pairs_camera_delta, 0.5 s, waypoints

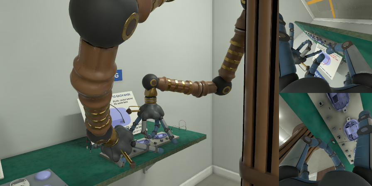R 58 226 1101, 2 99 14, 58 -12 80, 0, tips 0 -8 162, 131 0 169, 0 8 162, -132 0 169. L -52 238 924, 26 43 87, -11 90 -42, 12, tips 0 16 163, 146 0 158, 0 -16 163, -146 0 158. Base. Camera 1302, -4 -99 -13

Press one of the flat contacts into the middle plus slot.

R: position x=+40 y=-62 z=-2 rotation rx=-0.6 ry=+0.2 rz=-1.4 thumb thumb_x=+0 thumb_y=+2 thumb_z=-2 index index_x=-2 index_y=+0 index_z=+1 middle middle_x=+0 middle_y=-1 middle_z=-1 ring ring_x=-4 ring_y=+0 ring_z=-4 | L: position x=+0 y=+0 z=+0 grip=-1 thumb thumb_x=+0 thumb_y=+0 thumb_z=+0 index index_x=+0 index_y=+0 index_z=+0 middle middle_x=+0 middle_y=+0 middle_z=+0 ring ring_x=+0 ring_y=+0 ring_z=+0 | base forward=+0 left=+0 turn_left=+0.0
